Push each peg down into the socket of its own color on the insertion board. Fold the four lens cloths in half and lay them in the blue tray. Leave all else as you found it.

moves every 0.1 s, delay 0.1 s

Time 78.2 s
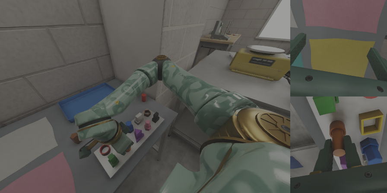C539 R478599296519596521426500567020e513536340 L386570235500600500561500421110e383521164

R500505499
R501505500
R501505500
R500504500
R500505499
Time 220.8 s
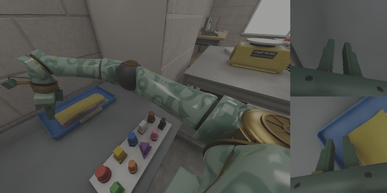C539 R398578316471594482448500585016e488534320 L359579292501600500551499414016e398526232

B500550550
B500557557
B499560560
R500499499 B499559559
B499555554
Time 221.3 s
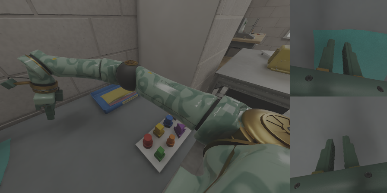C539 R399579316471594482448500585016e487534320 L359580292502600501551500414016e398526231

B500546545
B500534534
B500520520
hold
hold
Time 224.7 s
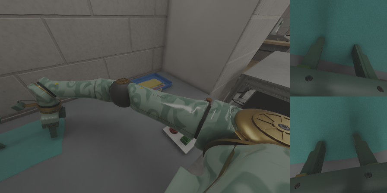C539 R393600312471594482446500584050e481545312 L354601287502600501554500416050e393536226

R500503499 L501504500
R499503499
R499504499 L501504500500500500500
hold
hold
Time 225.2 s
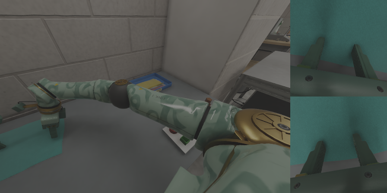C539 R392600312471594482446500584050e479546312 L354601287501600502554501416050e392537227

hold
R500503499
hold
hold
R499503499500500500497 L500504500500500500497
hold
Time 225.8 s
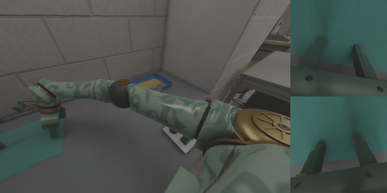C539 R392600312471594482446500584047e480546312 L354601287501600501554501416048e392536227

R500503499500500500497 L500503500500500499497
hold
R499503499500500499497 L501504500500500500497
hold
R499504499500500500497 L501504499500500499497
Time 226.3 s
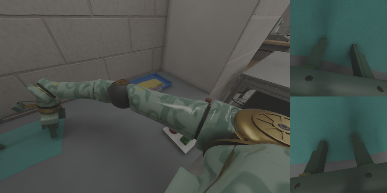C539 R392600311471594482446500584042e479546312 L354601287500600501554501416042e392537227

L500504500
R500503499500500500497 L500504500500500499497
L500504500500500500500
R499504500500500500497 L500504500500500500497
hold
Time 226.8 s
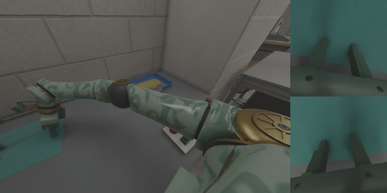C539 R392600311471594482446500584036e480546312 L354601287501600501554501416036e392537227

R499504500500500500497 L500504500500500500497
hold
R500504500500500500497 L500504500500500499497
hold
R500504500500500500497 L500504500500500500497
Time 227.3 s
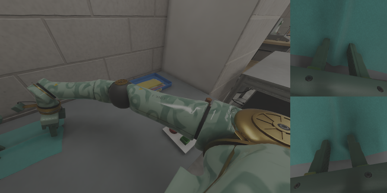C539 R392600311471594482446500584031e480546312 L354601287501600501554501416031e392537227

hold
R500504500500500499497 L500504500500500500497
hold
R499504500500500500497 L500504500500500499497
hold
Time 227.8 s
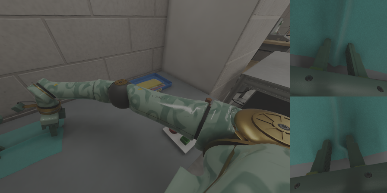C539 R392600311471594482446500584025e479546312 L354601287501600501554501416025e392537227

R500504500500500500497 L500505500500500500497
hold
R500504500500500500497 L500504500500500500497
hold
R499505500500500499497 L500504500500500499497
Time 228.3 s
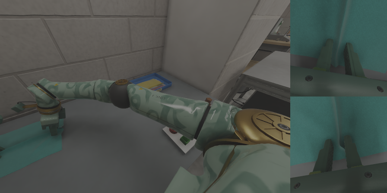C539 R392600311471594482446499584021e480546312 L354601287500600501554501416021e392536226

hold
R499504500500500500497 L500504500500500500497
hold
R500504500500500500497 L500505500500500500497
hold
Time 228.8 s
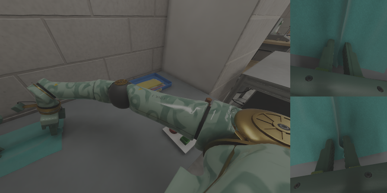C539 R392600311471594482446500584015e479546311 L354601287500600502554501416015e392536226

R500504500500500500497 L500504500500500499497
hold
R499505500500500499497 L500504500500500500497
hold
R500504500500500500497 L500504500500500499497
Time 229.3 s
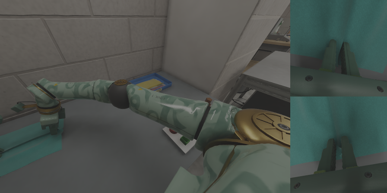C539 R392600311471594482446500584011e479546311 L354601287500600502554501416010e392536226

hold
R500504500500500500497 L500505500500500500497
R500505500
L500504499
hold
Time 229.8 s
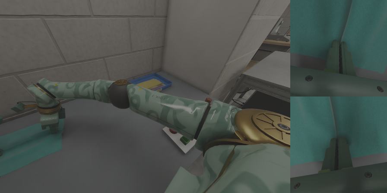C539 R392600311471594482446500584002e479546312 L354601287500600502554501416002e392536226

R500504500
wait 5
R500499500500500499497 L501499500499500499497
R501492500 L501493500
R501483500 L501483500
R502476500 L502476500
R502473500 L503474500
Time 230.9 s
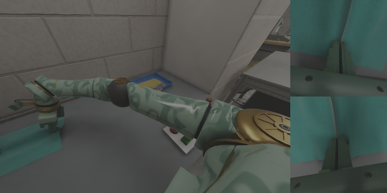C539 R392596311471594482446500584002e480542312 L354596287501600501554500416002e393533226

R502473501 L503473501
R503472502501501500500 L503472501
R504471502 L504472502500501500500
R505472503502500501500 L504472502501501501500
R505473503502499501500 L505473503502500501500
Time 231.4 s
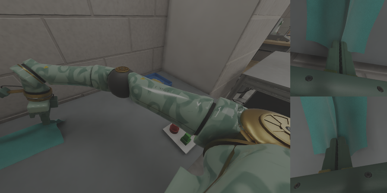C539 R393581312471594483447499585002e482534314 L356582288501600502553501415002e394525226

R506475506502499501500 L506475504502499501500
R506477508502499502500 L508477506502499502500
R507480511503498503500 L510480509503498502500
R509483515504497503500 L511483512504497503500
R510487518504496503500 L512487515505496503500
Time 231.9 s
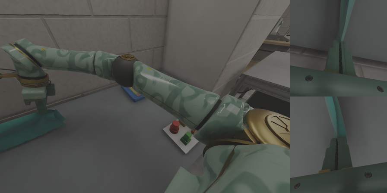C539 R396570316468594486445493584002e485528318 L359571291498600505555505416002e394519225

R510490522505496503500 L514490517505496504500
R510492524505496504500 L515492518505496504500
R511493525505495504500 L516492519506495504500
R511493526506495504500 L516493519506495504500
R510494526506495504500 L515494519506495504500
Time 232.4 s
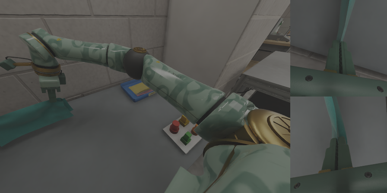C539 R402564329462592493439481577002e495526326 L367565301490598515561518423002e396515225

R509495526505495505500 L514495520506495505500
R508495527505495505500 L514496521506495505500
R507496527505495505500 L514496522505495505500
R507497527506495506500 L513496521505495506500
R506497527506495506500 L512497521506495506500
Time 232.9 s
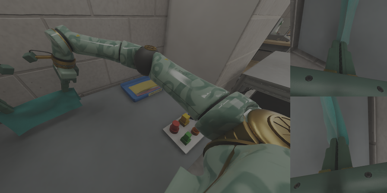C539 R406562342456590497435470570002e500526330 L374563311481596522565529430002e399514229

R506497527505494506500 L512497522506495506500
R505497528505494506500 L512498522505494506500
R506498528505495506500 L512498522505494506500
R506497528505495506500 L512497522505495506500
R505497526505495505500 L512497521505495505500
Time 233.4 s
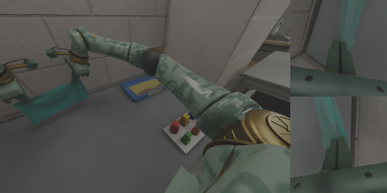C539 R409561357446584501432457559002e506528334 L380562323468591528568543441002e406515236

R505498524505496505500 L511498519505496505500
R504498520504497504500 L509498516504497505500
R503498515503497504500 L506497512503497504500
R502498510 L505498508503498502500
R502499506502499501500 L503499504502499501500
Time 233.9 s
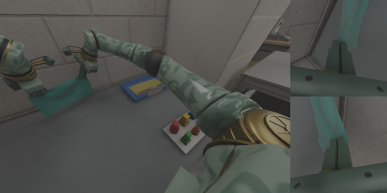C539 R411560368440580502432447551002e508530336 L385561333459585532568552449002e413516243

hold
hold
hold
L500499499
hold
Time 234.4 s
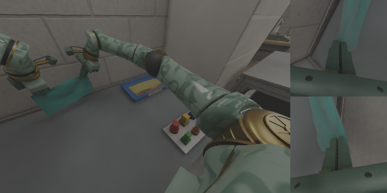C539 R412560370439579503432446549002e508530336 L386561334458584533568553450002e414516244

R500498499 L500499499
L500499499
R500499499
L500499499
hold
hold
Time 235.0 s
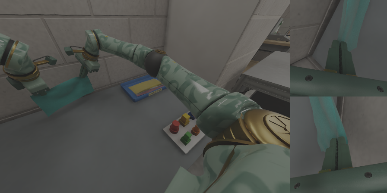C539 R411560370439579503432446549002e508530336 L385561334458585533568553450002e414516243

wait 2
B500499499
B500492492
B499480479
B498468465
R504499502499500501500 B497457453
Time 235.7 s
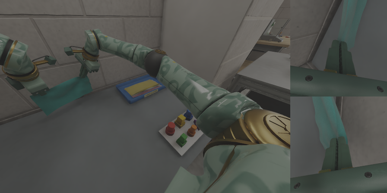C539 R411560370439580503432446549002e506530335 L385561334459585533569553450002e413516241

B496449445
B495444441
R502499500 L501499499500500501500 B495444440
L501498499 B495447443
B496453450
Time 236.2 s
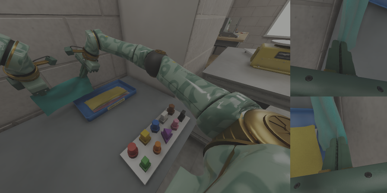C539 R411560370439579503432446550002e503530333 L385561333457584533568554450002e411516239

B498462461
B499474473
B499488487
hold
hold
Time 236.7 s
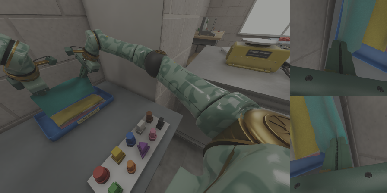C539 R411560370439579502432446550002e508530335 L385561333457584533568554450002e414516243

hold
L502500501
hold
hold
hold
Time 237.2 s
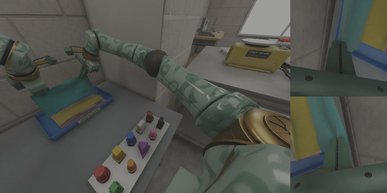C539 R411560370439579503432446549002e508530336 L385561334458584533568554450002e414516244

hold
hold
hold
hold
hold
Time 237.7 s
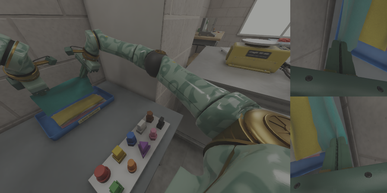C539 R411560370439579503432446549002e508530336 L385561334458584533568554450002e414516244

hold
hold
hold
hold
hold
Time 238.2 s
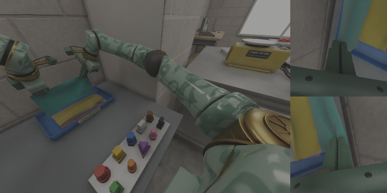C539 R411560370439579503432446549002e508530336 L385561334458584533568554450002e414516244

hold
hold
R498499502501500501500 L498499502501500501500
R495500505502500503500 L495499505502500503500
R492500507502500504500 L493500508503500504500
R491500509503500505500 L491501510503500505500
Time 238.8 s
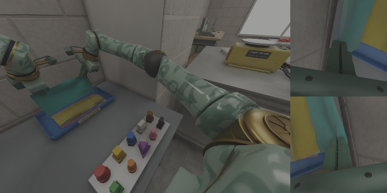C539 R410560371438578504433444549002e507531336 L384561335456583534567555451002e415517244

R490501510504500505500 L490502511504500505500
R490503511504500505500 L490502511504500505500
R489505510503500504500 L490505510504500505500
R490508508503501504500 L490508509503500504500
R491509506 L491509507502500503500
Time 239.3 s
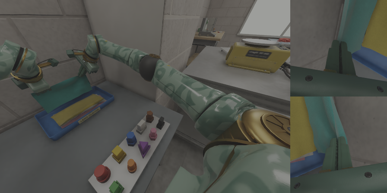C539 R404562377431572507438436545002e501534332 L378563341449576539562564455002e418523248

R493508505501500502500 L494509505
R495507503501500502500 L496507503501501502500
R497505502 L497505502
R499502502
L500500500
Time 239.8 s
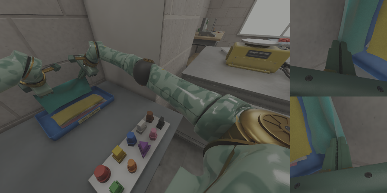C539 R401567379429570509440433544002e497536329 L375567343447574541560567456002e420527250

hold
hold
hold
hold
L501499500
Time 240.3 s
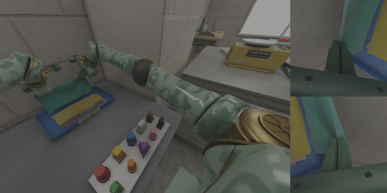C539 R401567379429570509440433544002e497536329 L375567343447574541560567456002e420528250

L502499500
hold
hold
hold
hold
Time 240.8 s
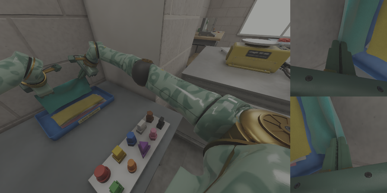C539 R401567379429570509440433544002e497536329 L376567343447574541560567456002e420528250

hold
hold
hold
R503501498 L502500498
R506503496 L505502496500499500500
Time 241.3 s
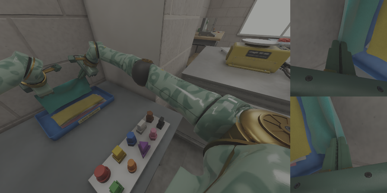C539 R401567379429570509440433544002e497536329 L376567343447574541560567456002e420528250

R508505494500499499500 L507505494500499499500
R510506492 L509506492
R511509491499500499500 L510508491499500498500
R512510491498500498500 L511509491498500498500
R512510492498500498500 L511511491498500497500
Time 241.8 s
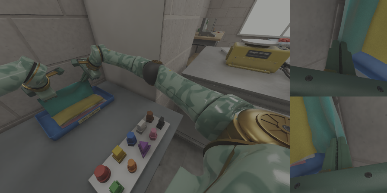C539 R407571376431572509438435545002e508540336 L380572340448576540562565456002e414524246

R511511491498500498500 L511511491
R511511491498500497500 L511511491498500497500
R511511492498499497500 L511511492498500497500
R511511492498499497500 L511511492498500497500
R511512492498500497500 L510511492498500497500
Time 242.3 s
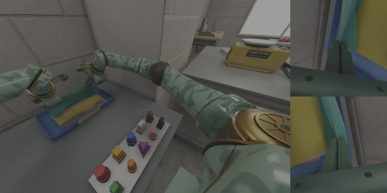C539 R412577371434575506435439546002e515542339 L386578336452580537565561454002e411524244

R511512492498500497500 L510511491498500497500
R511512492497500497500 L511512491497500497500
R511511491497500497500 L511512492497500497500
R511511492498500496500 L511512492497500496500
R511512492498500496500 L511512492497500496500
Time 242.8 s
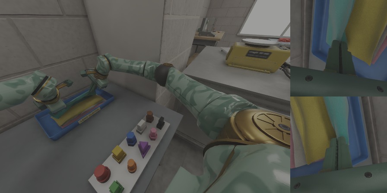C539 R417583368438578503433445549002e519544341 L391584332456583534568555451002e410525243

R511512492497500496500 L511512492497500496500
R511512492497500496500 L511512492497500496500
R511511491497500496500 L511511492497500496500
R510509492497500496500 L510509492498500496500
R509508494497500497500 L509507493498500497500
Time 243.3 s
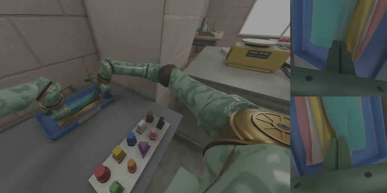C539 R423590364444583499429452552002e522545342 L396591328463588529571548449002e408526242

R507506495498500498500 L507506495498500498500
R505504496499500498500 L505505496498500498500
hold
hold
hold
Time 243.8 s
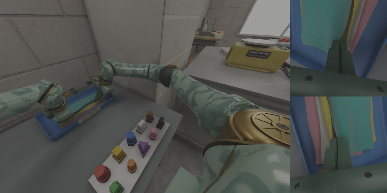C539 R425593362447585497427456553002e524546342 L399593326466590527573544447002e408527242

hold
hold
R501499499500500500514 L501499499500500500514
hold
L500499500
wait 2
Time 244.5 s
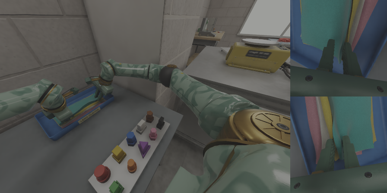C539 R425592362447585497427456553016e524546342 L399593326466590527573544447016e408527242

hold
hold
R504487497499500499500 L505487496500500499500
R507475495498500498500 L509475493499500498500
R509468494497500497500 L509468493498500497500
R507471494497499496500 L507471494497501496500
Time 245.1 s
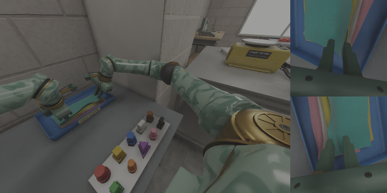C539 R427586361448585495427458554016e525543343 L401587324467591526574542447016e407524241

R504483497498499497500 L504483497497500497500
R501494498499500498500
L501499500500500500500
hold
hold
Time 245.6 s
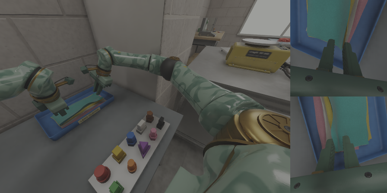C539 R428580359452587493425463554016e524538342 L403581323470592524575538446016e408519240

R501492495500500500540 L501492495500500500540
R502484491500500500540 L501485491499500499540
R502476486500500499540 L501477486499500499540
R503473482499500499540 L502473482499500499540
R502470479499500499540 L501469479499500499540
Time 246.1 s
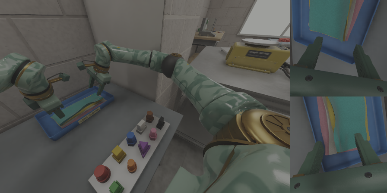C539 R429573355452588493425463555070e525535343 L403574319471593523575537445070e406515237

R502469477499500498524 L501469477498500498524
R502471473499500498500 L501471474498500498500
R501474470498500498500 L501474471498500498500
R501477468498500498500 L500477468498500498500
R500479466498500498500 L499479465498499498500
